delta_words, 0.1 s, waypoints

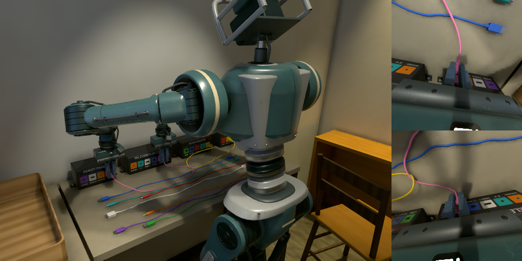R -143 560 1144, 0 100 0, -81 0 -58, 10. L -345 560 1001, 0 100 0, -82 0 -58, 10. Base. Camera 609, 0 34 94, 100 -1 0

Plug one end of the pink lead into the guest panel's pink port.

R left 9 away 13 tipaway 0 close 10 L left 8 down 1 away 12 tipaway 0 close 10 B500501500
